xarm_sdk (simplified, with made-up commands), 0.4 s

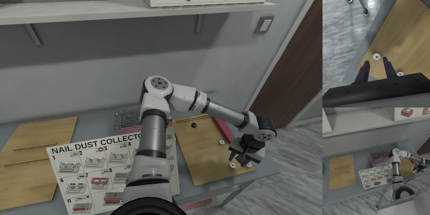R 461 -399 75, -1 0 -100, 70 72 0, 38. Base. Camera 250 -17 672, 70 -15 -70, -21 -98 0
arm.set_servo_cartesian([460.8, -398.6, 75.3, -179.8, -0.3, 135.7])
arm.set_gripper_position(294)
base.move(0.0, 0.0, 0.0)

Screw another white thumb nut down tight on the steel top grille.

arm.set_servo_cartesian([463.0, -400.7, 49.5, -179.8, -0.3, 135.7])
base.move(0.1, -0.1, 0.0)
